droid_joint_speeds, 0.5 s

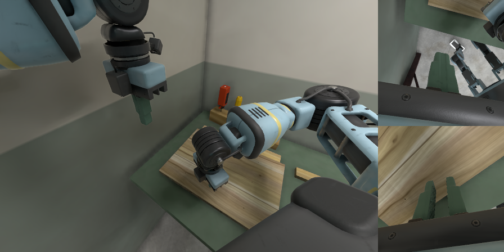R joints 116 46 -101 132 -103 89 -7, 380 -199 85, 8 -14 -99, -99 -8 -7, 18. L joints 144 2 -90 76 116 -97 17, 463 -52 340, -1 0 -100, -85 -53 0, 0. Torso joints 406. Base. Head -25 40. Camera 191 -36 531, 69 -32 -64, -42 -91 0

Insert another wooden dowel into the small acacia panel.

[0.09, 0.01, 0.05, -0.17, 0.08, 0.26, 0.47, 0.84, 0.00, 0.00, 0.00, 0.00, 0.00, 0.00, 0.00, 1.00, 0.000, 0.000, 0.000, 0.000, 0.00, 0.00]
